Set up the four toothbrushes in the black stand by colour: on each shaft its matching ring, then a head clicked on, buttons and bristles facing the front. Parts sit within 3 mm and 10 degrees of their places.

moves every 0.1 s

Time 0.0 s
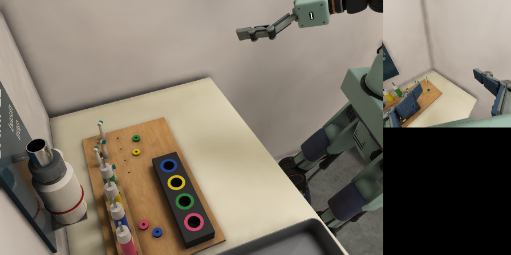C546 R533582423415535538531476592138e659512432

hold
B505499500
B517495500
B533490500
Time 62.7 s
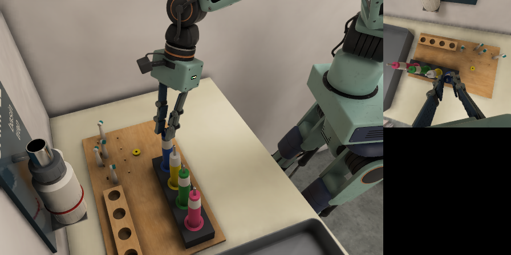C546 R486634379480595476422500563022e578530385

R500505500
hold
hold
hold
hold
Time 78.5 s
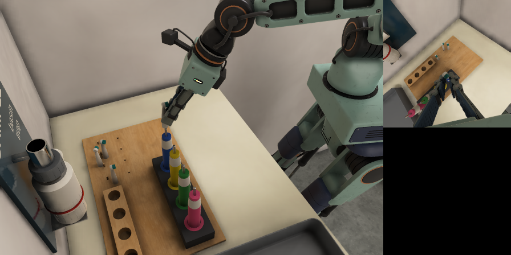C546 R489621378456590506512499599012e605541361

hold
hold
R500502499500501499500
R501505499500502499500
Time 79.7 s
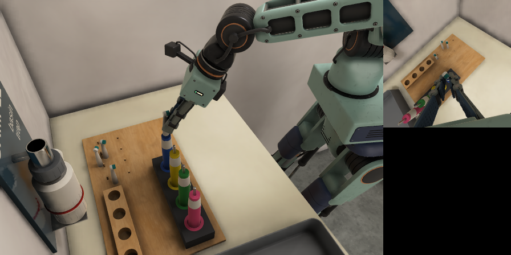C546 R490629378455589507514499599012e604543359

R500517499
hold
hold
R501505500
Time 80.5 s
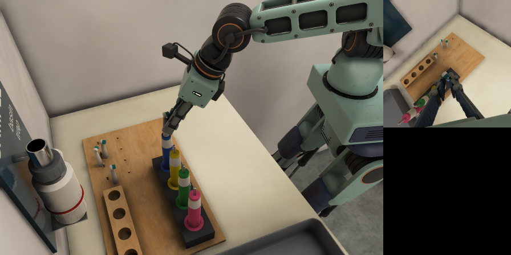C546 R490628378457590507514499599012e603543359

hold
R500499500
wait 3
R500503500
R500506500500500500518
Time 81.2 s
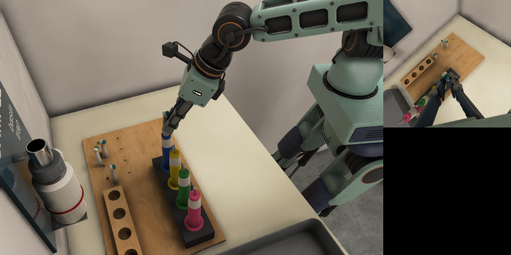C546 R490628378457590507514499599012e603543359

R500505500
hold
hold
hold
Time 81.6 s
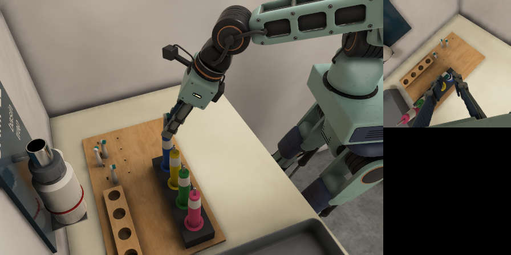C546 R490629378457590507514499599030e603543359

hold
R498490502500497500500
R495480503500494500500
R490476502500491500500
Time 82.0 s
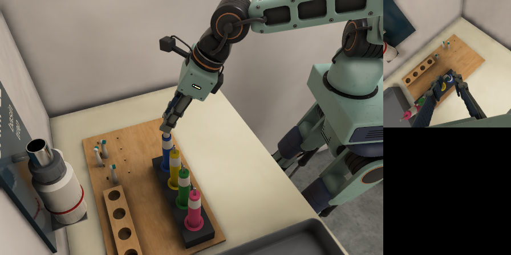C546 R488624379456590504508499600031e603541361

R484479500500489500500
R476488499500488500500
R471499500499487500500
R466510504499485500500
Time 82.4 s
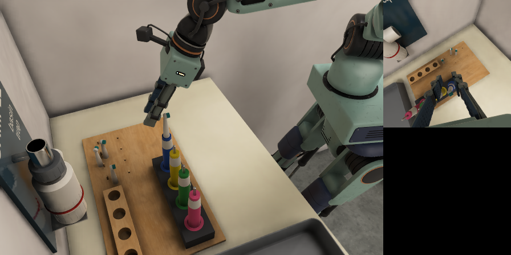C546 R477620379457590496489499599031e593536368

R464519509499484500500
R463525513499485501500
R462530517500485501500
R462534519500485501500
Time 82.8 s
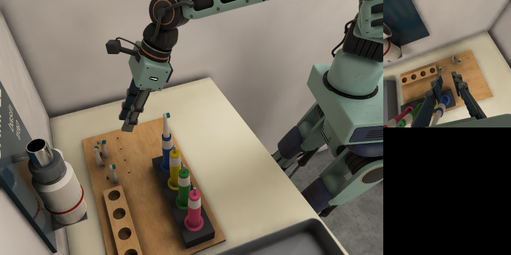C546 R461632385459590486466499594031e573539376

R462536520499485501500
R465535519499486501500e453527521
R468534518499487501500
R474530515500490501500
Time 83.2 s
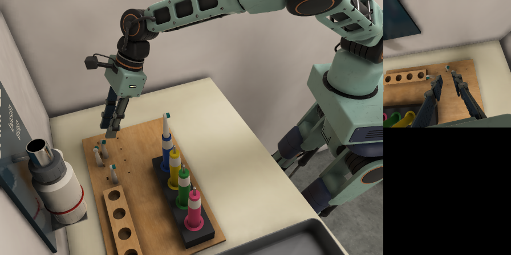C546 R446646393463590477448500585031e553551386

R480525513500492501500
R489518507
R496511502
R500505499
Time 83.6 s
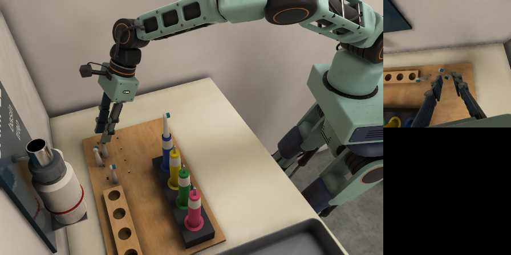C546 R442653395463590475443500582031e545557390

R501502500500500500500
hold
R500500500
R500502499
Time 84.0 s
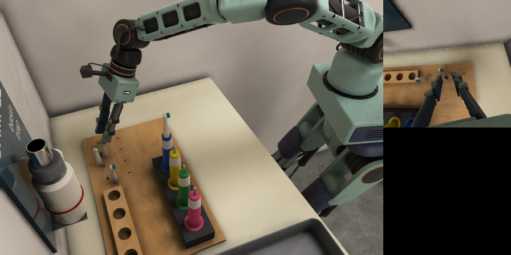C546 R442653395464590475443500582031e545557390

R500510500
R499519500
R499526501
R500528500
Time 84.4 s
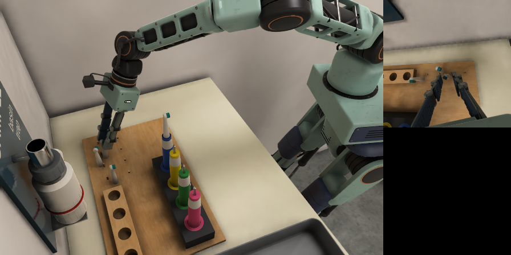C546 R442662395464590475443500582031e543561390

R501525500
R500517501
R500509500
hold
